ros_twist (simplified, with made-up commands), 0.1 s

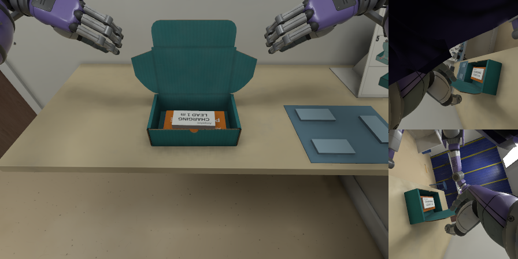R 628 -191 962, 34 58 -74, -60 74 30, 36, tips 15 22 124, 21 73 125, 4 72 125, -13 73 121. L 626 189 961, 34 -57 -75, 60 74 -30, 36, tips 15 -22 124, 21 -73 125, 4 -72 125, -13 -73 121. Base. Head 0 47. Camera 208 0 1144, 68 0 -73, 0 -100 0

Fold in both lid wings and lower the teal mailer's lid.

right_twist: {linear: {x: 0.010, y: 0.045, z: -0.014}, angular: {x: -0.52, y: -0.17, z: 0.35}}
right_gripper: {position: 0.036}
right_thumb: {thumb_x: 0.000, thumb_y: 0.000, thumb_z: 0.000}
right_index: {index_x: 0.000, index_y: 0.000, index_z: 0.000}
right_middle: {middle_x: 0.000, middle_y: 0.000, middle_z: 0.000}
right_ring: {ring_x: 0.000, ring_y: 0.000, ring_z: 0.000}
left_twist: {linear: {x: 0.009, y: -0.046, z: -0.003}, angular: {x: 0.44, y: -0.18, z: -0.35}}
left_gripper: {position: 0.036}
left_thumb: {thumb_x: 0.000, thumb_y: 0.000, thumb_z: 0.000}
left_index: {index_x: 0.000, index_y: 0.000, index_z: 0.000}
left_middle: {middle_x: 0.000, middle_y: 0.000, middle_z: 0.000}
left_ring: {ring_x: 0.000, ring_y: 0.000, ring_z: 0.000}
cmd_vel: {linear: {x: 0.000, y: 0.000}, angular: {z: 0.00}}
head: {pan: 0.00, tilt: 0.00}
